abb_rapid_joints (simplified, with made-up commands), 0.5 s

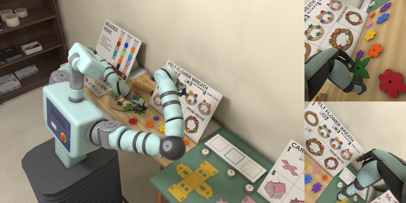R joints 94 97 -38 123 132 -112 90, 436 -282 360, 0 0 -100, 100 0 0, 61, tips 13 -11 103, 13 89 104, 5 37 63. L joints 88 53 -87 127 54 -65 89, 447 24 49, 5 -6 -100, -76 64 -7, 18, tips 14 -17 90, 14 -58 91, 5 -36 59. Torso joints 174. Base. Camera -312 -992 1253, 48 57 -66, 77 -64 0
T_ROB_R: MoveAbsJ [94.4,97.2,-38.1,123.1,132.3,-112.0,90.1], v10, fine, tool0;
T_ROB_R: g_MoveTo 60.7;
T_ROB_R: Set_thumb [12.7,-10.6,103.2];
T_ROB_R: Set_index [13.1,88.8,103.9];
T_ROB_R: Set_middle [5.0,36.6,62.6];
T_ROB_L: MoveAbsJ [87.9,53.2,-86.8,126.7,54.4,-65.1,89.0], v10, fine, tool0;
T_ROB_L: g_MoveTo 18.0;
T_ROB_L: Set_thumb [13.5,-16.8,90.1];
T_ROB_L: Set_index [14.1,-58.3,91.3];
T_ROB_L: Set_middle [5.3,-36.3,58.9];
Set_torso [173.6];
Set_base [0.0,0.0,0.0];

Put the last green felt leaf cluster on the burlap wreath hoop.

T_ROB_R: MoveAbsJ [94.4,97.2,-38.1,123.1,132.3,-112.1,90.1], v10, fine, tool0;
T_ROB_R: Set_thumb [12.6,-10.3,103.3];
T_ROB_R: Set_index [13.8,89.0,104.3];
T_ROB_R: Set_middle [4.9,37.0,62.7];
T_ROB_L: MoveAbsJ [85.5,76.3,-91.1,133.7,54.1,-42.8,64.2], v300, fine, tool0;
T_ROB_L: g_MoveTo 16.2;
T_ROB_L: Set_thumb [13.5,-17.5,89.8];
T_ROB_L: Set_index [14.2,-56.1,90.6];
T_ROB_L: Set_middle [5.3,-36.3,58.7];
Set_base [0.0,-0.2,0.0];
